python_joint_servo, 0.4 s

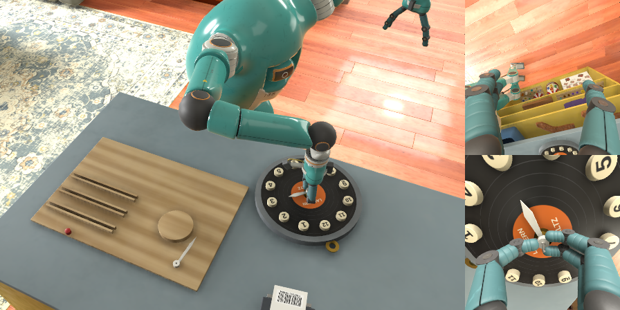R joints 121 82 -92 102 -75 79 93, 519 -286 37, 0 3 -100, -65 76 3, 6, tips 0 -13 128, 12 12 129, -12 7 128. L joints 137 112 -84 119 -65 105 38, 369 382 185, 0 0 -100, 100 -2 0, 126, tips 0 75 145, 12 -74 147, -12 -74 146. Torso joints 372. Base. Camera 870 -916 986, -48 45 -75, 69 73 0
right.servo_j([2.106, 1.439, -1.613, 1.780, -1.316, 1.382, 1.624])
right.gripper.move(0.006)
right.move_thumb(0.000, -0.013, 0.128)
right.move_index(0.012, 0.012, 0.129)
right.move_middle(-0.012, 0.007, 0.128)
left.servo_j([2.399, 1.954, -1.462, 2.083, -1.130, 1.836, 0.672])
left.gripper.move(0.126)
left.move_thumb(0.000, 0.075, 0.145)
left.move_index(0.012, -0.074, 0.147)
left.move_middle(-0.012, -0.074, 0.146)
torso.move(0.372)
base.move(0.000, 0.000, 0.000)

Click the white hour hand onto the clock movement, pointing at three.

right.servo_j([2.105, 1.438, -1.607, 1.777, -1.309, 1.394, 1.585])
right.gripper.move(0.000)
right.move_thumb(0.000, -0.012, 0.128)
right.move_index(0.012, 0.010, 0.130)
left.servo_j([2.401, 1.953, -1.461, 2.082, -1.129, 1.838, 0.673])
left.move_index(0.012, -0.073, 0.146)
